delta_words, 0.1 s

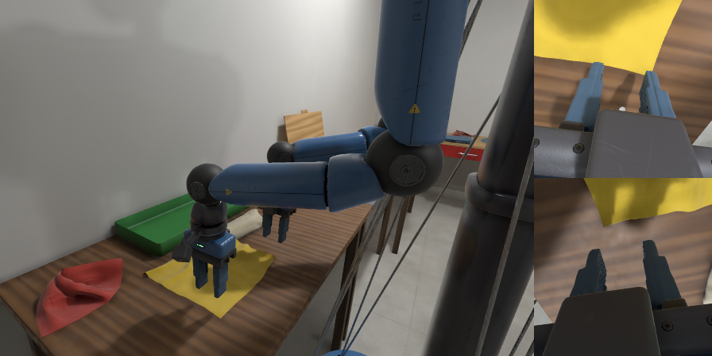R 38 395 686, -3 100 -1, -84 -2 54, 39. L -100 399 478, 0 100 1, 87 1 -50, 39. Base. Camera 456, 1 32 95, 100 -4 0

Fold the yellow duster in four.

R left 6 down 8 near 26 tipright 1 close 3 L right 15 down 7 near 6 tipnear 1 cw 2 close 3 B500500500
